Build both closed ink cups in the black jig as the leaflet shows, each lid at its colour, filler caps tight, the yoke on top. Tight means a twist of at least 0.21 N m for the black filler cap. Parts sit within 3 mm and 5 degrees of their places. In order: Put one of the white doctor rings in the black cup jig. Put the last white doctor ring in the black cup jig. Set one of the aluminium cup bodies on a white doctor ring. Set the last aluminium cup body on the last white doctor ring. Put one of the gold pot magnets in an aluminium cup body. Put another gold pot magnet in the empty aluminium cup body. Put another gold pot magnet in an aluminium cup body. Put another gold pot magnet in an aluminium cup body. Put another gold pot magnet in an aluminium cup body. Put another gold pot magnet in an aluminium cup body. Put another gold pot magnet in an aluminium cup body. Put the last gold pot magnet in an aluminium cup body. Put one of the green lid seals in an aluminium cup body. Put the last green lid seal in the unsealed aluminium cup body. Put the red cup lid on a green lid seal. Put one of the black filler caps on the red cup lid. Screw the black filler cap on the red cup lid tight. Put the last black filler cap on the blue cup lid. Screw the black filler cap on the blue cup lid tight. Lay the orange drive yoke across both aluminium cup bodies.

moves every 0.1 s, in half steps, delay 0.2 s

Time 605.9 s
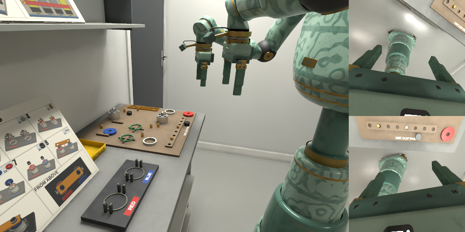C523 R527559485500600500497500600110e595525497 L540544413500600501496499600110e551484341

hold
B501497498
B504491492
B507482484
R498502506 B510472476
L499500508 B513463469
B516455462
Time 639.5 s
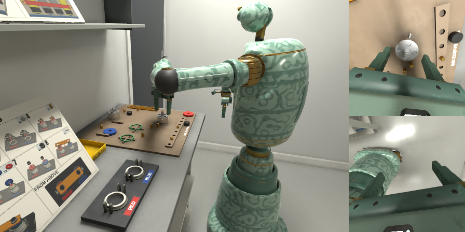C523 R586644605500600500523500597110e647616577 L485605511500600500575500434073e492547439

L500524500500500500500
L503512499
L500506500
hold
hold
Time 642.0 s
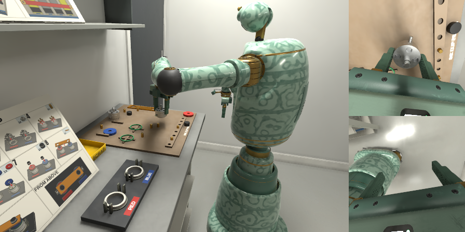C523 R586644605500600500523500597110e647616577 L483602505499600500577501436058e496545430

L481496390498490499500
L481498390497490501500
L480498387500490500500
L480498387500490500500
L481498390500488500500
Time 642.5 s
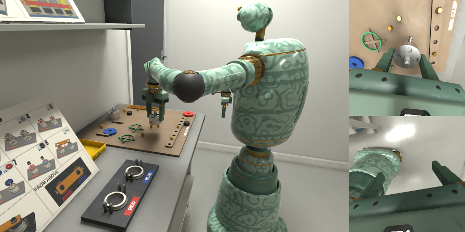C523 R586644605500600500523500597110e647616577 L478599474500600500583500444058e510543409

L480498392497490501500
L479498391497490501500
L481498390500490500500
L481500390500490500500e544500473
L480498392500490500500e536504481
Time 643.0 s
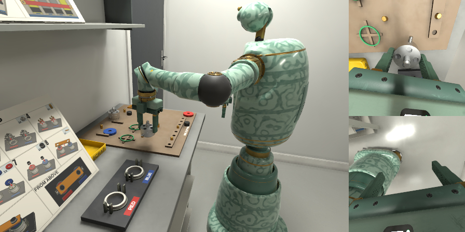C523 R586644605500600500523500597110e647616577 L472598446500600500588500452058e526541397

L480498392500490500500e528506486
L481498390497490501500
L481498390497490501500
L479498391499490502500
L479498391499490502500
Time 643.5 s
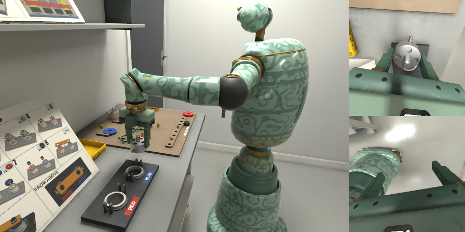C523 R586644605500600500523500597110e647616577 L467598417501600501592500460058e535541392

L479498389497490501500
L479498389497490501500
L480498394497490501500
L480502403497490501500
L482510419497492501500
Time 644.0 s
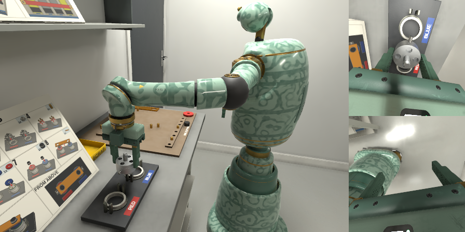C523 R586644605500600500523500597110e647616577 L462598388501600501595500468058e534541392

L489520448497494501500
L495524476
L498520495
L497512501
L499506502
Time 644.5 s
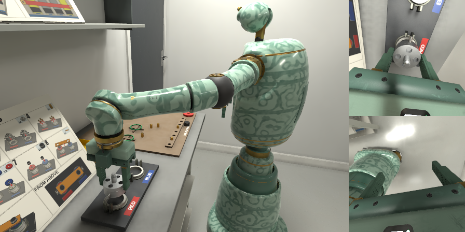C523 R586644605500600500523500597110e647616577 L459602371500600500597500475058e526542396

hold
hold
hold
L500498500500498500500
L501500498
L501504498
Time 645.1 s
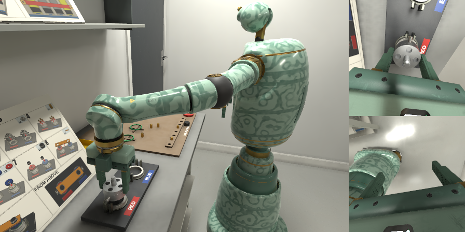C523 R586644605500600500523500597110e647616577 L458604371500600500597500474058e526542397

L500506500
L500508500
L500512500
L502514501
L502512501
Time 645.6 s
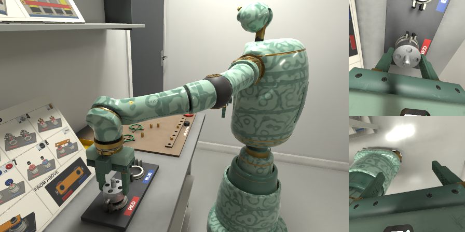C523 R586644605500600500523500597110e647616577 L458606371500600500597500475058e525542397

L502508501
L500504500
hold
hold
L500500500500500500515
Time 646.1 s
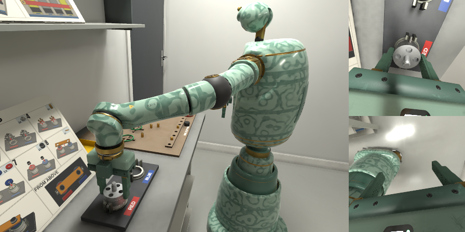C523 R586644605500600500523500597110e647616577 L458609371500600500597500475058e525543397

hold
hold
hold
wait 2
L500482500
L501462503
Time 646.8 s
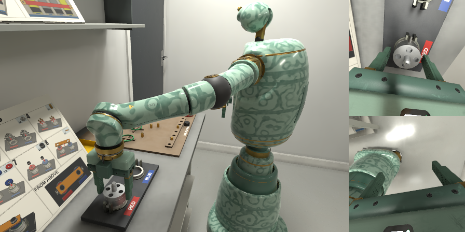C523 R586644605500600500523500597110e647616577 L458609371500600500597500475073e525543397

L499442513502498501500
L495434528502496501500
L485448561502492501500
L476472592504486502500
L471490609506484500500
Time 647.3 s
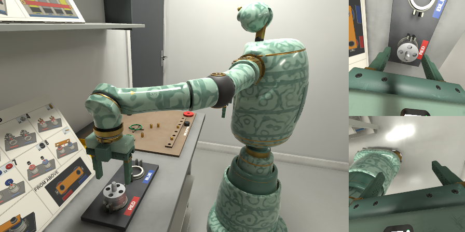C523 R586644605500600500523500597110e647616577 L457597375499600501597501477073e527541396

L472498614506484500500
L472500614506484500500
L473500615506484502500
L472500612506484502500
L472498612508484501500
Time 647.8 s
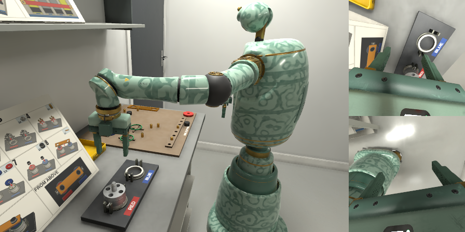C523 R586644605500600500523500597110e647616577 L450595402498600504600503491073e525541397

L472498612508484501500
L472500612506486500500e462500529
L472500612506486502500e457496536
L471498611506484502500e457496540
L472498612506484500500e455498546
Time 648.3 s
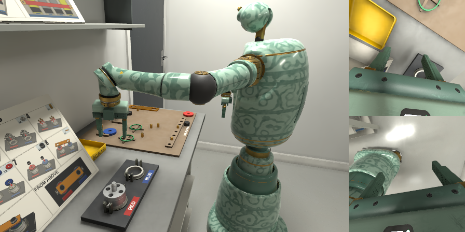C523 R586644605500600500523500597110e647616577 L443595431495599509600504505073e516542404

L473498610506484500500
L472498612508484501500
L471498609508486501500
L471498609506486502500
L472498612506484502500
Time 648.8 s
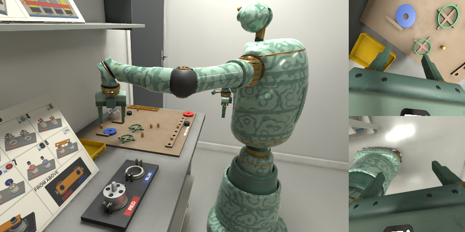C523 R586644605500600500523500597110e647616577 L435595461493599514598504520073e504541416

L472500612506484500500
L473498610506484500500
L471498609508484501500
L471498609507486503500
L471500609506486500500e480496598
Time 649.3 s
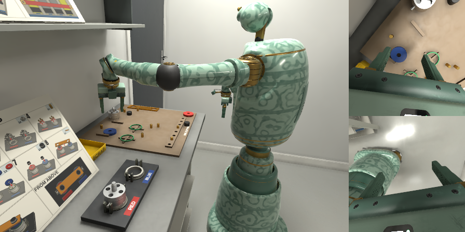C523 R586644605500600500523500597110e647616577 L428595490491598518594502534073e493542435

L472502608506484500500
L476510592506486502500
L481522570506490502500
L488528538504494502500
L495528513502496501500
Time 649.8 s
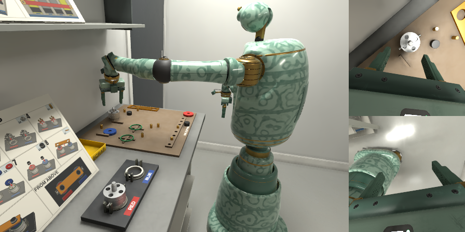C523 R586644605500600500523500597110e647616577 L422597516489597521589500546073e488542461

L498518499
hold
hold
L503520503501502503500
L504540506501504503500
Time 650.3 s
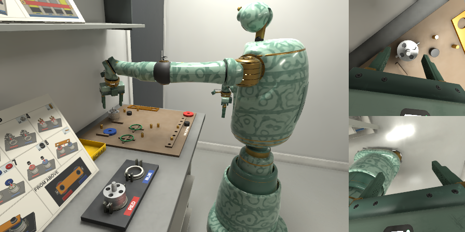C523 R586644605500600500523500597110e647616577 L421601519488597523588500548073e488545468

L502548505
L501536503
L500522500
L500508500
hold
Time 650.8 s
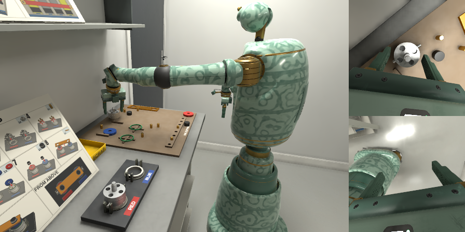C523 R586644605500600500523500597110e647616577 L421610520488596523589500546073e489549468

hold
L501500498500500500460
L501500498500500500460
L501500498500500500460
L502500501500500500490
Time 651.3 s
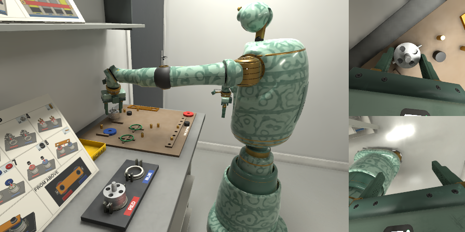C523 R586644605500600500523500597110e647616577 L421611520488596523589500546057e489550469

L502500501500500500490
L502500501500500500490
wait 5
Le501514503
Le503526503
L500498500e503532508
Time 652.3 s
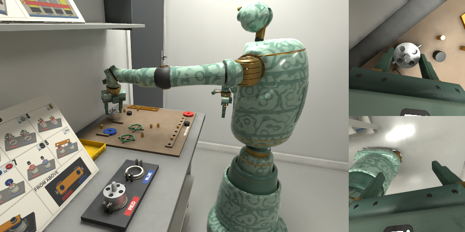C523 R586644605500600500523500597110e647616577 L421611520487596523589501546057e489550469

Le504530510
Le506528511
Le505526513
Le506526516
L500498500e508526516
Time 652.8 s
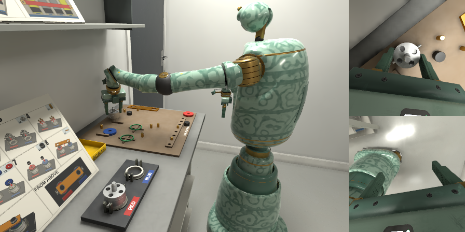C523 R586644605500600500523500597110e647616577 L421611521488596523589500546057e490557470

Le507524518
Le509522521
L500496500e510520524
Le511518526
Le510516528
